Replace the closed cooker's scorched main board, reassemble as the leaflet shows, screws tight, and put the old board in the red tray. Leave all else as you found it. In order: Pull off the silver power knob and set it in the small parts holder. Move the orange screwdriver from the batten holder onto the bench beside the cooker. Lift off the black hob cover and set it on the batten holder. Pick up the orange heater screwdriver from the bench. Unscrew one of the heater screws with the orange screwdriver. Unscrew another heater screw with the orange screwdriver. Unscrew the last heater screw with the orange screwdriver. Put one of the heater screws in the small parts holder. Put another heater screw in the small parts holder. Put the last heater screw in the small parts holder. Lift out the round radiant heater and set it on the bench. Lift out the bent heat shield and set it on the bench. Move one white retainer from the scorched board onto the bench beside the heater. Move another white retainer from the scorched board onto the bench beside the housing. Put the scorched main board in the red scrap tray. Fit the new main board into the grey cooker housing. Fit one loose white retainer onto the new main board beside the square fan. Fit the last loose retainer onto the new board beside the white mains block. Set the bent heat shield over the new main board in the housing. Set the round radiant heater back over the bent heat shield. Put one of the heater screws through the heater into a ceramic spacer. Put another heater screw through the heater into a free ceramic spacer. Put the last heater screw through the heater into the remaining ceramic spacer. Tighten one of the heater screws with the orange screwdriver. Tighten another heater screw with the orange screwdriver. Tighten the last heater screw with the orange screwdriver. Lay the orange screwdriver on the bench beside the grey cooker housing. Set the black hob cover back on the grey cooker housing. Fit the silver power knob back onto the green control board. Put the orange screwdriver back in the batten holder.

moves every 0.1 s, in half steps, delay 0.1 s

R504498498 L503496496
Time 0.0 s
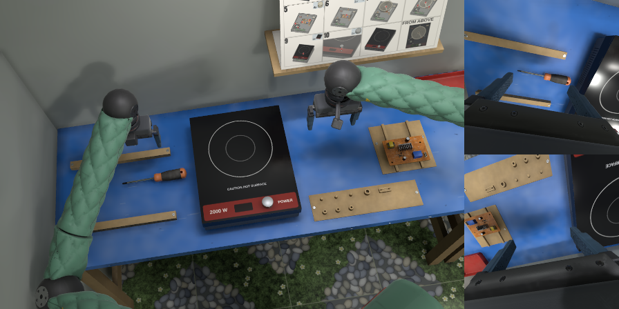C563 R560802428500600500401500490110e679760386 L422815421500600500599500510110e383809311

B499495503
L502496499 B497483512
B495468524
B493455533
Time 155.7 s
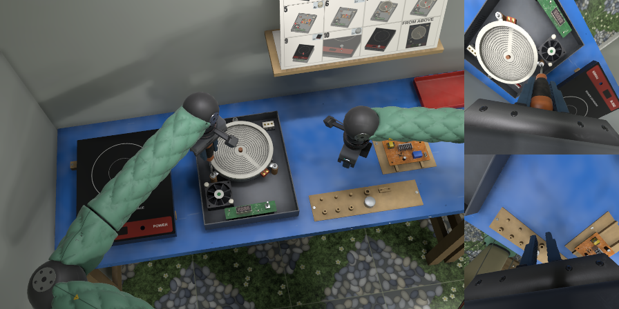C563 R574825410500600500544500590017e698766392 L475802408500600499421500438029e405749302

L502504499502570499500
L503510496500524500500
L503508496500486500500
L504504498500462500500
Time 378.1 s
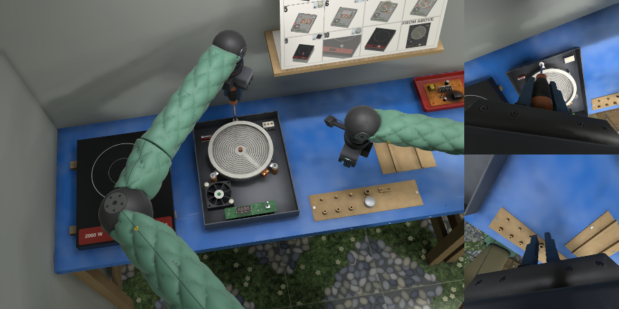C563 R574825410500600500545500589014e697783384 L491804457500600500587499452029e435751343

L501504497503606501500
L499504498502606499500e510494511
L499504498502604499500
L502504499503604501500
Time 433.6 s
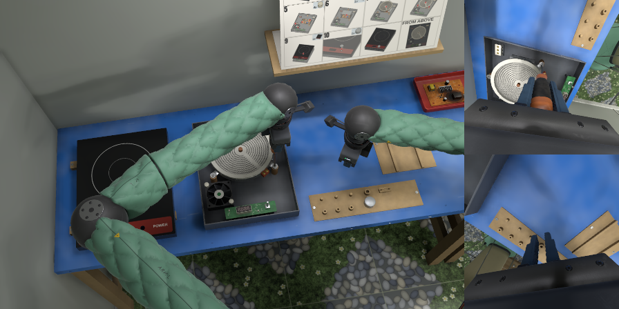C563 R574825410500600500545500589014e697783384 L521805415500600500515500401029e424741334

L499468498
L499442498
L496436496500492496500
L494458492500482491500
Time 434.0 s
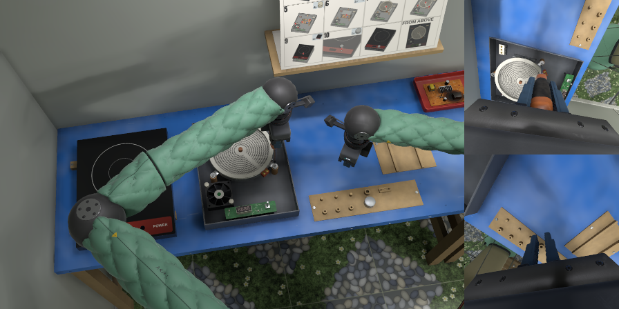C563 R574825410500600500545500589014e697783384 L521798415501600500515500401029e424739334

L490478489501474488500
L487494488500470487500
L486500489499468485500
L483500488498468483500e481516471
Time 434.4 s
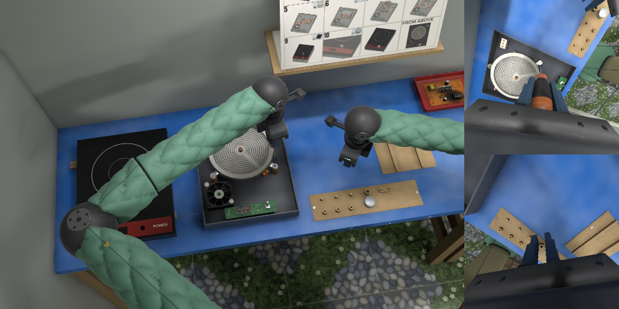C563 R574825410500600500545500589014e697783384 L519794413509600501535498406029e420739329

L486500489498468483500
R496496497501500502538 L486500489496468484500
R478484496500494509500 L487500488496468484500
R453470492500486518500 L487500488495468485500
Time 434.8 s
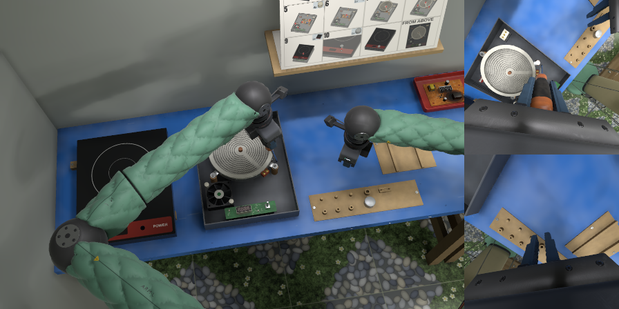C563 R573825410499600500545501590014e697783384 L516795411520598503555491417029e415742322

R433460491499480525500 L485500488494468483500
R425456489498478528500 L485500488494468483500
R421452491499478530500 L486500489494468483500
R426454491500478531500 L487498491492470484500
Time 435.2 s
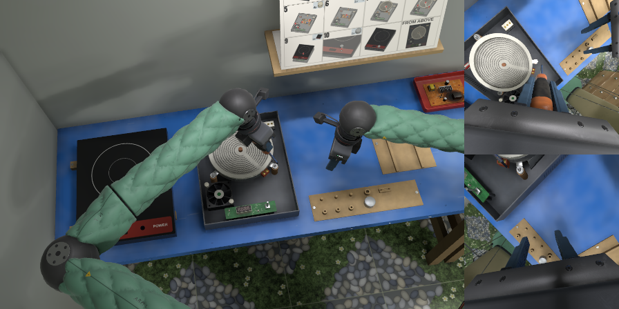C563 R559816408482598498531508595052e692784386 L512795409531595505571480433029e411746314

R423454490503478532500 L487498488489470483500e487510475
R423452490503478532500 L487498488489468483500
R425450489505480531500 L487496488489470483500
R426450491506480530500 L486498489488470481500
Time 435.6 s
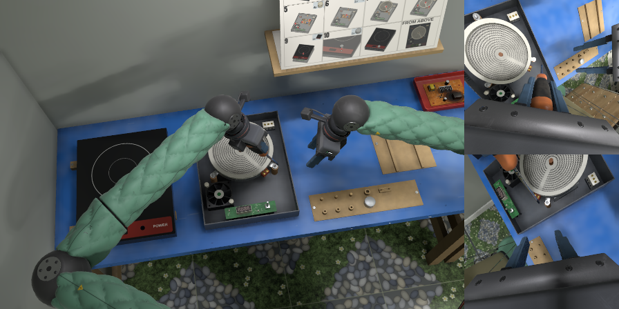C563 R543807407461592494513511599052e685786388 L509796407541591506581466452029e407747307

R426450491507480532500 L488498490486470482500
R424450491507480532500 L487500488486470482500
R427450492509482531500 L488498490486472482500
R430452491509484531500 L487498488485474483500
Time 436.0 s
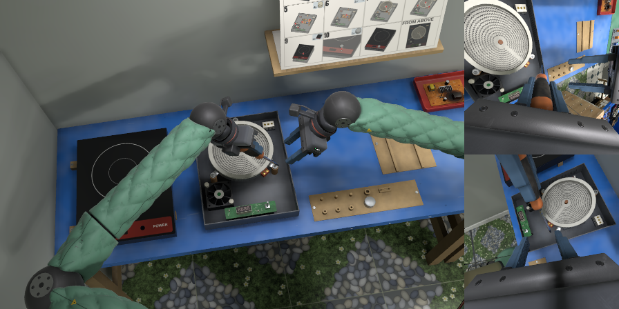C563 R526797405443582492496507600052e677789389 L506796405552585508584452474029e404750300

R444458490509486527500 L488498490484474481500
R458468492508490521500 L488498490482474482500
R478482496504494512500 L488498490482474482500
L487498488483476484500
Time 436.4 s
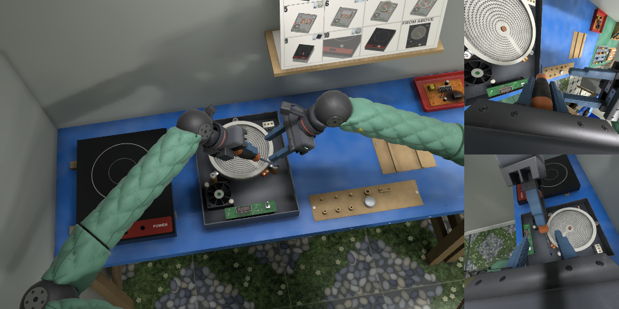C563 R515790403431572491486500599052e670792389 L503796404561579508579439496029e402752293

L493510490487482488500
R504496498 L497516495494490492500e502508499
L501512497e503504505
Le505506509
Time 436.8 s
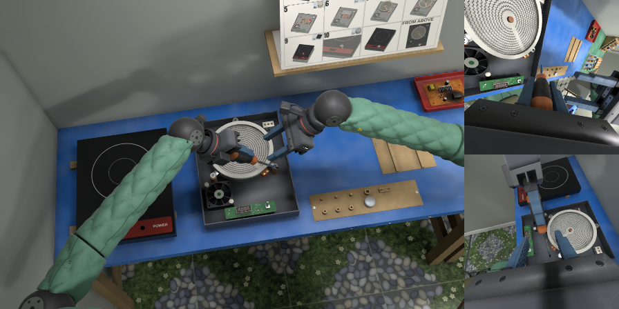C563 R515790404430571490486500599052e670793389 L501799402566574509574433510029e400753288

hold
hold
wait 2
L504496500
hold
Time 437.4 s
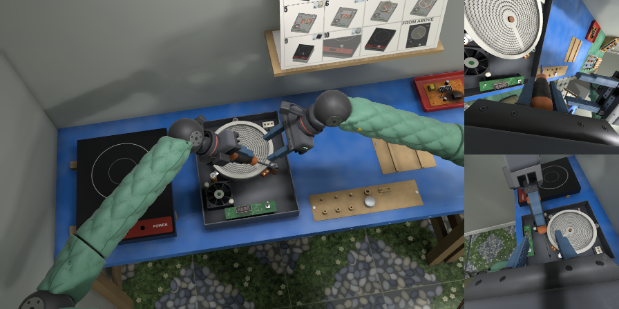C563 R515790404430571490486500599052e670793389 L501799402566574509574433510029e400753288

hold
hold
R484516495
R467534492
